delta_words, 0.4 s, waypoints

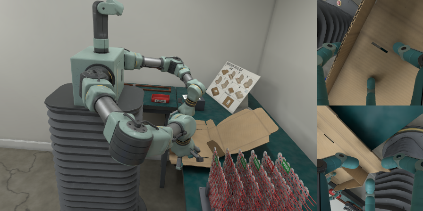R 143 600 810, 14 90 42, -97 22 -14, 43, tips 0 -30 133, 26 15 133, -26 15 133. L 161 632 1159, -27 96 9, 55 7 83, 95, tips 0 53 146, 48 -31 146, -50 -26 146. Base. Camera 661, 3 41 91, 100 -7 0

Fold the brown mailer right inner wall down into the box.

R right 1 tipaway 0 open 1t500500500i500500500m500500500 L down 8 away 1 tipaway 1 cw 1 tipleft 1 close 3t500500500i488517499m490489500 B500500500
